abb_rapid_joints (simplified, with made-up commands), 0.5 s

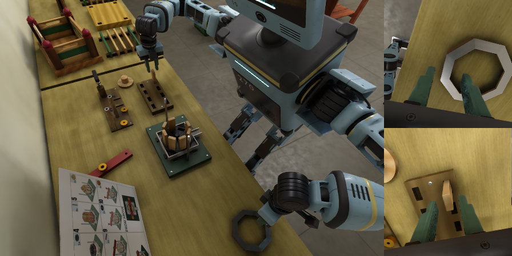R joints 129 91 -97 127 92 -93 -48, 358 -431 928, 0 0 -100, -99 11 0, 32. L joints 139 80 -119 130 -93 81 -35, 370 367 876, 0 0 -100, 99 11 0, 40. Torso joints 386. Base. Camera 687 383 1566, -36 -50 -79, -83 55 3
T_ROB_R: MoveAbsJ [129.2,91.1,-96.8,126.7,92.2,-93.4,-48.1], v10, fine, tool0;
T_ROB_R: g_MoveTo 31.5;
T_ROB_L: MoveAbsJ [139.4,80.5,-119.1,130.3,-93.0,81.4,-34.8], v10, fine, tool0;
T_ROB_L: g_MoveTo 39.7;
Set_torso [385.9];
Set_base [0.0,0.0,0.0];

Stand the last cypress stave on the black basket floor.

T_ROB_R: MoveAbsJ [127.4,91.3,-97.8,126.9,90.5,-91.1,-48.7], v30, fine, tool0;
T_ROB_R: g_MoveTo 0.0;
Set_base [-0.2,-0.2,0.0];
